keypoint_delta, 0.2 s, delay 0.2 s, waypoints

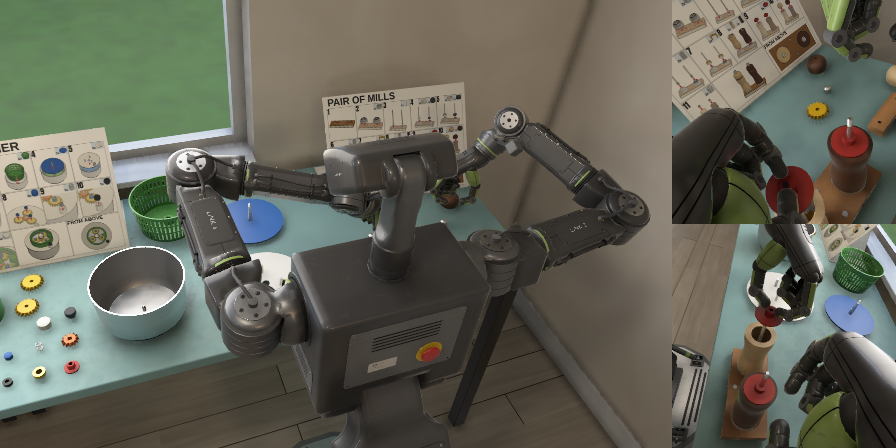R 320 860 1024, 0 96 -30, -100 1 0, 13, tips 17 27 106, 17 67 108, 6 44 74, -10 40 66, -21 40 59. L 172 900 971, 38 92 -6, -16 0 -99, 3, tips 18 -33 107, 19 -58 109, 7 -44 66, -10 -42 59, -21 -41 53. Base. Camera 1079, 4 67 74, 100 -6 0

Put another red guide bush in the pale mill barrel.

R500500500497501501506501501t500500500i500499500m500500499r500500499l499500499 L500514500501499504500499495t500497498i501505498m500500500r500500500l500500500 B500501500
